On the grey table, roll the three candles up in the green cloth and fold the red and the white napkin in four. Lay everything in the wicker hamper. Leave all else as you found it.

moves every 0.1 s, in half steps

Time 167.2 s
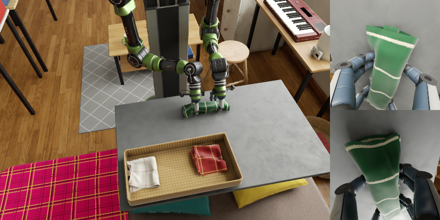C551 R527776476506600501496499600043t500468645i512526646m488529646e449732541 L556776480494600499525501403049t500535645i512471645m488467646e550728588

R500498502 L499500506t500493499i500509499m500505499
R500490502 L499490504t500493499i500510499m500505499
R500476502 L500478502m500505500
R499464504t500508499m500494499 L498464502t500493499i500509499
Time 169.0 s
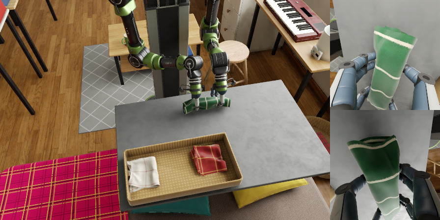C551 R527767476506600501496499600042t500468645i512525647m488528646e450732540 L556767480494600499525501403042t500532645i512474647m488472646e550728587

R500476502 L498478502
R498450500 L496452499
R494418487 L490420486
R485406469498500500500 L483406469498500500500
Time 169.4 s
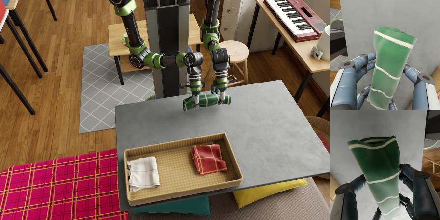C551 R527758474506600501496500600042t500468645i512525647m488528646e452731539 L555758479494600499525500403042t500532645i512474647m488472646e551729585

R473416441 L469416441
R460438417 L458440417m500504499
R451466397498498500500 L449468399498498500500
R446486388496498499500 L444486390
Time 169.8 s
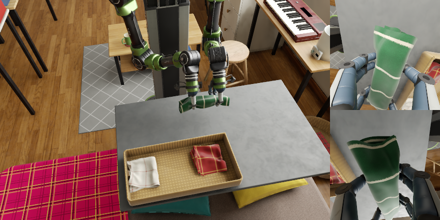C551 R521748460506600500495500600042t500468645i512525647m488528646e456730534 L549749465494600498526499403042t500532645i512474647m488472646e552732567

R445496384 L442496388496498499500
R445500386 L442498388
R445500384496500499500 L445500386496498499500
R445502386494500499500 L445500386496500499500
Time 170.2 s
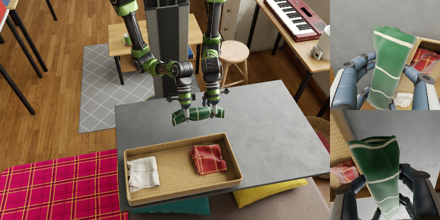C551 R512748441507600499495502600042t500468645i512525647m488528646e458729526 L540748445494600497526498404042t500532645i512474647m488472646e549731548

R447500385494498499500 L445500386496498499500
R447500385 L444500388
R445500384496498499500 L444500388494498499500
R445500386496500499500 L444500388
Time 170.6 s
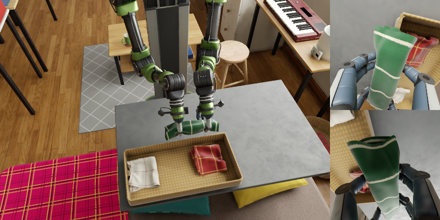C551 R503748421507600497493503600042t500468645i512525647m488528646e459726516 L531748426495600495527497404042t500532645i512474647m488472646e545727531

R445500386494500499500 L444498388
R447500387 L444498388496498499500
R447500387494498499500 L446500388
R447504387 L446504388496498501500
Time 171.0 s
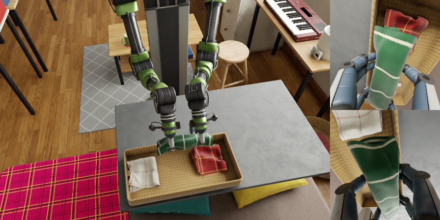C551 R495748404507600495493505600042t500468645i512525647m488528646e458722505 L523748409496600494528496404042t500532645i512474647m488472646e539719514

R450520391 L447518395
R454540402 L452540404496500499500
R465572426 L465570428496500499500
R477594452 L475582450494500501500
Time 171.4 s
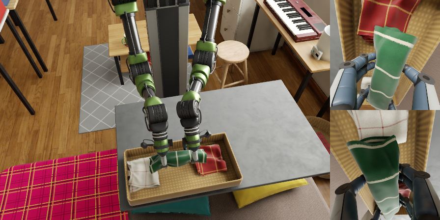C551 R486755385507600495493506600042t500468645i512525647m488528646e457716494 L514756390496600493528495404042t500532645i512474647m488472646e534708500

R489600480 L488582474
R496590497 L496568489491500503500
R501572504 L499544494
R501552506 L499518492
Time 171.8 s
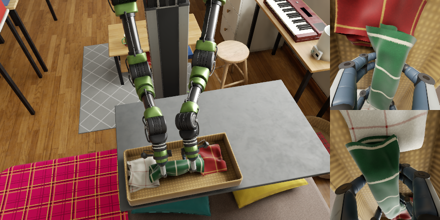C551 R485770383507600495492506600042t500468645i512525647m488528646e456715493 L513771389495600494528495404042t500532645i512474647m488472646e533705498

R501530504 L498492488488500502500
hold
hold
hold
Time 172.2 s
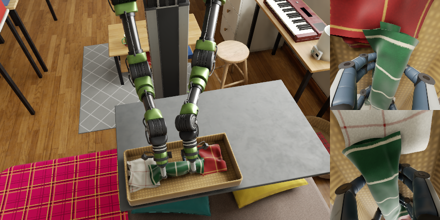C551 R485773384507600495493506600042t500468645i512525647m488528646e456715493 L513774389496600494528495404041t500532645i512475646m488473646e533704497

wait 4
L497460481
Rm500495499 Lt500492499i500508499m500503500
Rt500501500i500500499m500502500 Lt500499500i500499501m500496501
Rt500488501i500516500m500514501 Lt500512501i500484501m500484501
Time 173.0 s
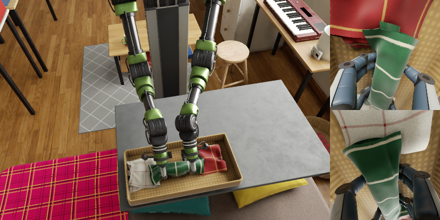C551 R485773383507600495493506600043t500467645i512526647m488529646e456715493 L513774389496600494528495404043t500533645i512474646m488471646e533704497

Rt500481500i500521500m500522500 Lt500519501i500477501m500478501
Rt500481500i500525499m500520500 Lt500519500i500475500m500480500
Ri500518499 Li500473499
Ri500515499 Li500476498
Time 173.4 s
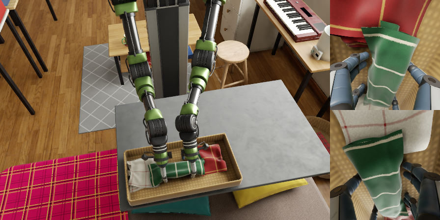C551 R485773383507600495493505600084t500448645i512549647m488549647e456715493 L513774388496600494528495404083t500552645i512453646m488450647e533704497

Rt500499500i500510499 Lt500501500i500480498
Ri500507499 Li500486498
L496460485i500493499
Ri500502500 Li500501501
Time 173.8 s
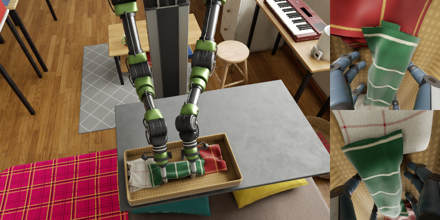C551 R485774384507600495493505600088t500448645i512556646m488550646e456715493 L513774388496600494528495404092t500552646i512437644m488450646e533704497

Ri500499500 Li500509502
R500484500 L496454485i500511502
R500458502i500498500 L497436491490500502500i500511502
R499424506i500496501 L498412498i500511501
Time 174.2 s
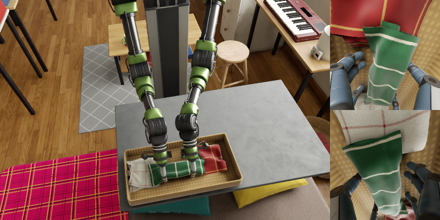C551 R485771384507600495493506600088t500448645i512555646m488550646e456716493 L513772389496600494528495404087t500553646i512447646m488449647e533705497

R498384514 L500382510494500501500i500505501
R495362532i500497501 L507364523496500499500i500501500
R486372567500504502500i500498500 L519364545
R474404603502508502500 L535382572496500501500
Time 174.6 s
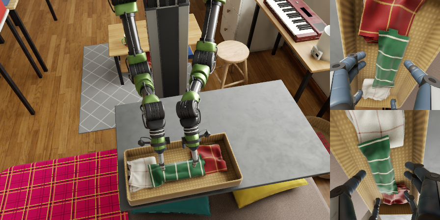C551 R483750390507600493494507600086t500448645i512551647m488550646e456717496 L515753394496600493528494404086t500552646i512450647m488449647e534709502

R465448634504514503500 L553422601498496502500
R459478649506520503500 L566462622502490500500
R457496657507524505500 L573492633507486497500
R457504659507524505500 L574502635507484497500
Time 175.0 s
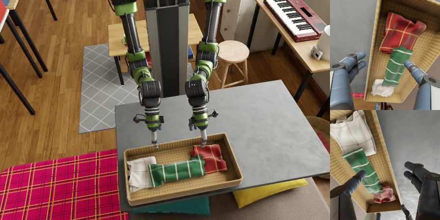C551 R477745414505600495505505600086t500448645i512551646m488550646e452726512 L525746413496600492533494406086t500552646i512449647m488449647e540720516

R457506659507524505500 L574506635507484497500
R455508659507524505500 L574506635507484497500
R455508659507524505500 L572506635507484497500
R456508655507524505500 L572506635507484497500
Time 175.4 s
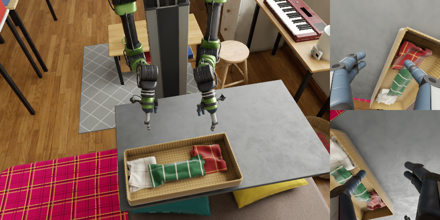C551 R469746440502600497518503598086t500448645i512551646m488550646e446731533 L538746435498600495542496409086t500552646i512449647m488449647e545728533

R462508638507522505500 L572506635507484497500
R468506612505518505500 L574506635507484497500
R481506570 L574506635507484497500
R491506535 L573508631507484497500
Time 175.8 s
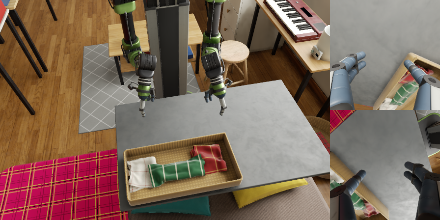C551 R464746457500600499527501596086t500448645i512551646m488550646e440732549 L550746457499600497550498413086t500552646i512449647m488449647e550732552

R498504512502502500500 L563508617507484497500
L550506595506488499500
L531504561504492499500
hold
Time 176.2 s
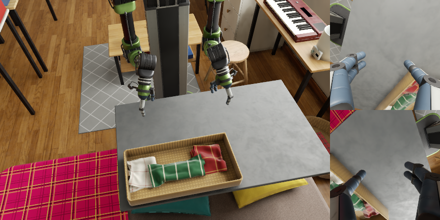C551 R464746457500600500528500596086t500448645i512551646m488550646e440732549 L558747471500600499555500417086t500552646i512449647m488449647e552732567

hold
hold
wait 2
R501504504
hold
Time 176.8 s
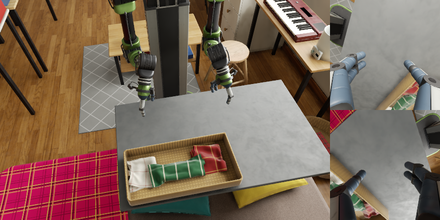C551 R464746457500600500528500596086t500448645i512551646m488550646e440732549 L558747472500600500556500417086t500552646i512449647m488449647e552732567

hold
hold
hold
hold
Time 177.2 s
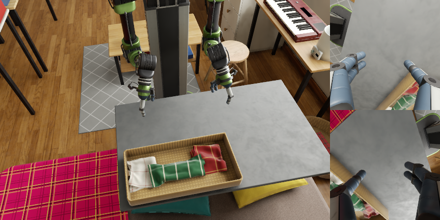C551 R464746457500600500528500596086t500448645i512551646m488550646e440732550 L558747472500600500556500417086t500552646i512449647m488449647e552732567

hold
hold
hold
hold
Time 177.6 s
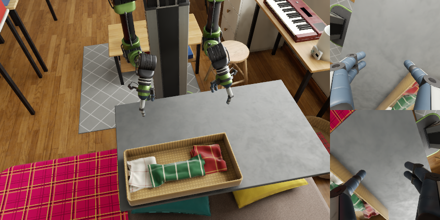C551 R464746457500600500528500596086t500448645i512551646m488550646e440732550 L558747472500600500556500417086t500552646i512449647m488449647e552732567

done
